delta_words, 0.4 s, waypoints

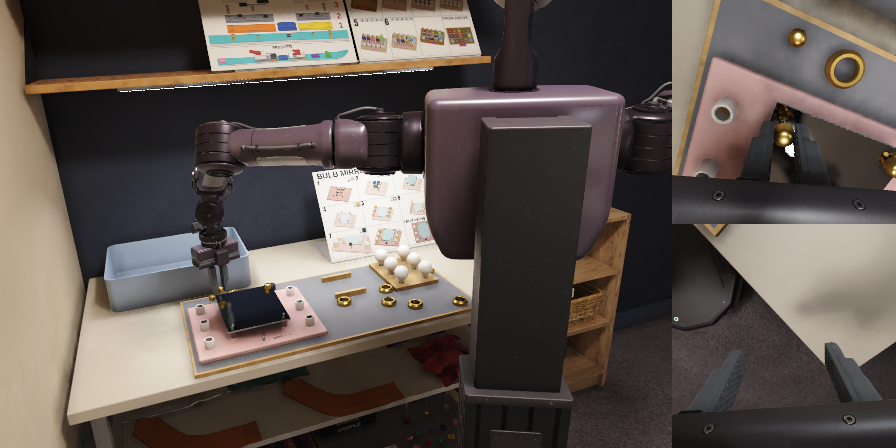R 483 538 1240, 0 100 0, 28 0 96, 69. L -326 599 1218, 0 100 0, 79 0 62, 17. Base. Camera 1459, -1 34 94, 100 4 0

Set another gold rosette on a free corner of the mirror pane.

R right 0 L down 10 near 1 ccw 13 close 17 B500500500
